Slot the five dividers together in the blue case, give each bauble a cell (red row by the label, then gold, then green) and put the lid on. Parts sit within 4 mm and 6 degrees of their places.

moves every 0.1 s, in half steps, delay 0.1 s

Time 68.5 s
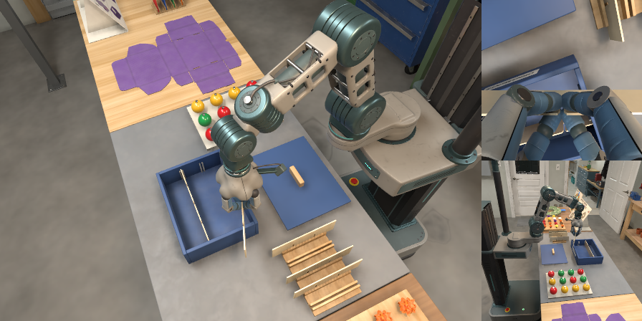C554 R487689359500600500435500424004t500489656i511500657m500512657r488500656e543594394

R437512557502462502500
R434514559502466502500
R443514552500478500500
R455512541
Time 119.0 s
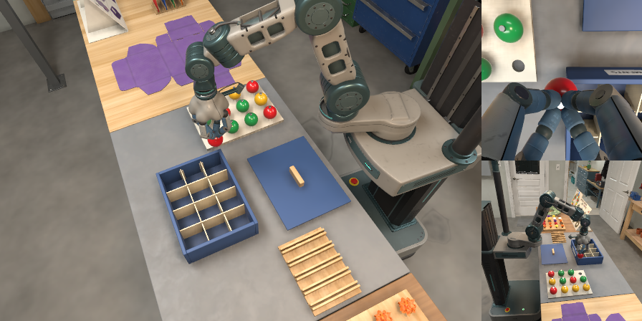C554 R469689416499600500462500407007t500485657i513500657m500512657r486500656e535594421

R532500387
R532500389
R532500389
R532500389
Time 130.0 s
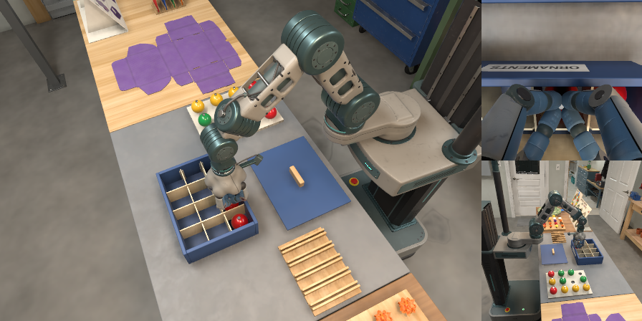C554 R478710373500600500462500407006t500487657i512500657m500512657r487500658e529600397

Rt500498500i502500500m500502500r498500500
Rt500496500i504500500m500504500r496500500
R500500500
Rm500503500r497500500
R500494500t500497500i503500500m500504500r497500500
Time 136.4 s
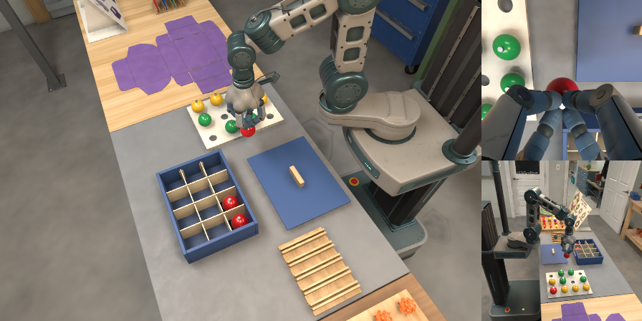C554 R492689425500600500462500407007t500487657i513500657m500513657r488500657e555589429

R446500399
R446500401
R447504403
R452518414
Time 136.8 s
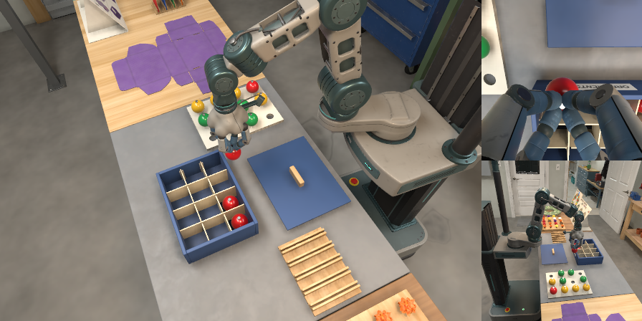C554 R480689403501600500462500407007t500487657i514500657m500513657r488500657e542592419

R462536431
R479560461
R492576485
R498572498
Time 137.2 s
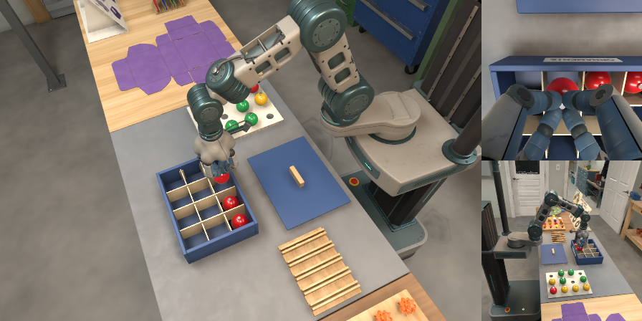C554 R472697388501600500462501407007t500487657i513500657m500513657r488500657e531597409

R500556502
R502536502
R502522502
R500510502
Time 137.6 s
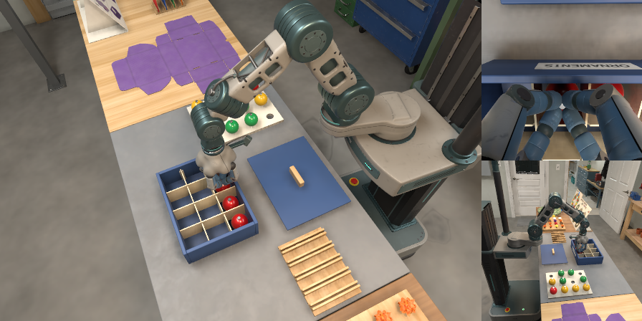C554 R472709388500600500462500407007t500487657i513500657m500513657r488500657e526600407

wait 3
R500500500t500501499i499500499m500499499r502500499
Rt500501500i501500500m500499500r499500500
Rt500498500i502500500m500502500r498500500
Rt500496500i504500500m500504500r496500500
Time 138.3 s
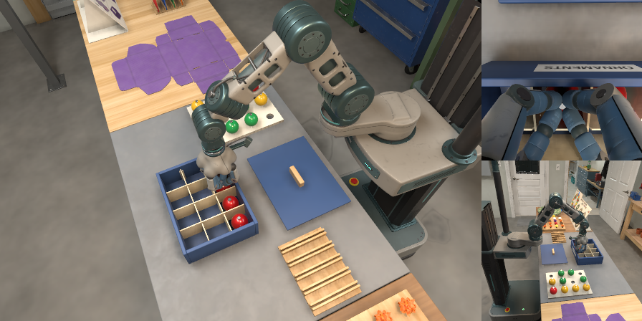C554 R472710388500600500462500407008t500487657i514500657m500514657r487500657e525601407

Ri503500500
Rr497500500
R500494500t500497500i502500500m500503500r496500500
R500470500i502500500
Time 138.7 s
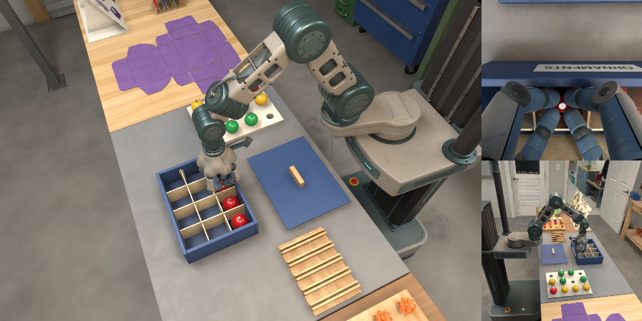C554 R472710388500600500462500407015t500483657i517500657m500517657r483500657e525600407

R501446506
R508442535
R516452570
R520472597
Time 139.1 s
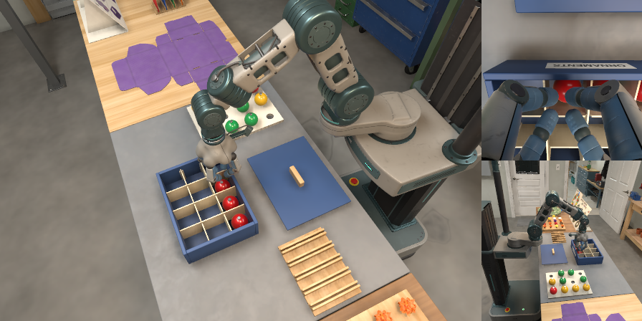C554 R473700393499600500462500407019t500481657i519500657m500519657r481500657e530597410

R523490608
R523500610
R523502612
R525500612
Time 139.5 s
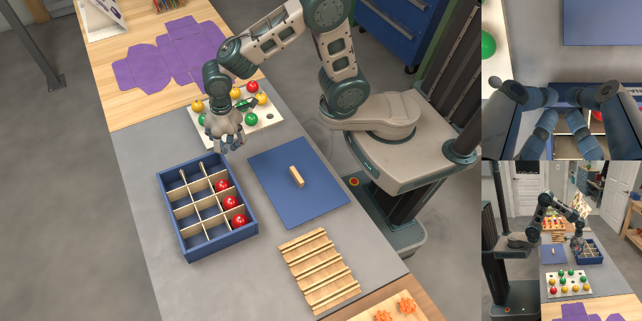C554 R478698416500600499462499407019t500481657i519500657m500520657r481500657e537593422

R525500610
R525500610
R523500612
R523500612
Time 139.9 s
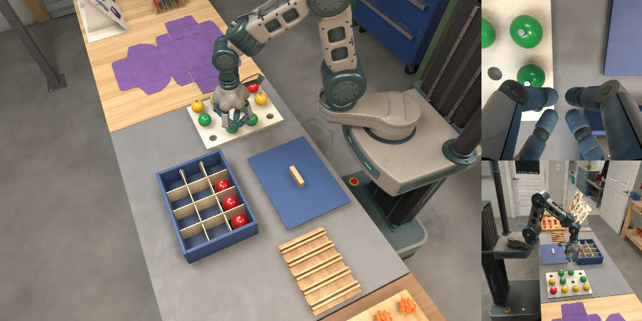C554 R483698439500600499462499407019t500481657i519500657m500520657r481500657e542592434

R525500610
R525500610
R525500610
R523502612
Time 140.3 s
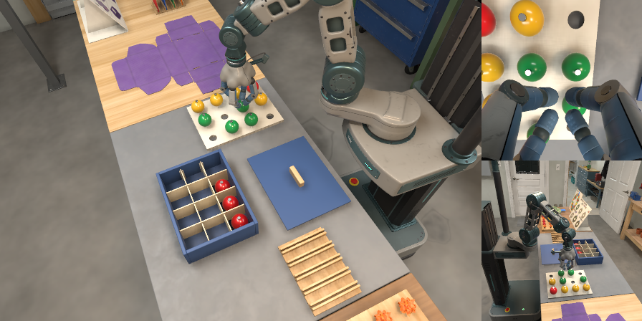C554 R488698463500600499462499407019t500481657i519500657m500520657r481500657e545592445

R523504610
R523510610
R523514606
R520514587
